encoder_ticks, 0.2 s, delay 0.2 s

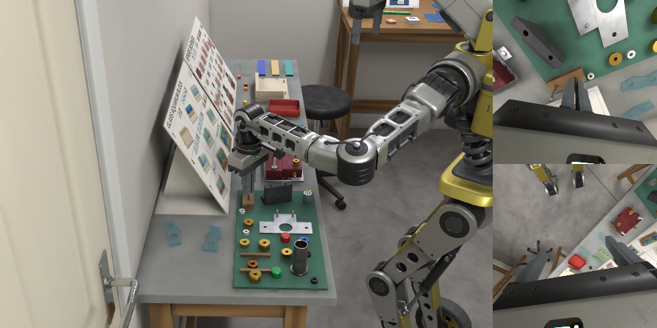R joints 132 7 -91 84 -49 98 -101, 339 36 363, 0 0 -100, 0 100 0, 110. L joints 20 75 -16 88 76 -95 2, 383 518 61, 0 0 -100, 0 100 0, 5. Torso joints 417. Camera -366 1484 889, 53 -67 -52, -78 -62 1
3551,2130,1008,3006,1494,3158,902,110,2276,2906,1871,3050,2915,972,2071,5,417

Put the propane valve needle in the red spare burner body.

3551,2131,1008,3006,1494,3158,902,110,2293,2912,1875,3055,2922,949,2073,0,417
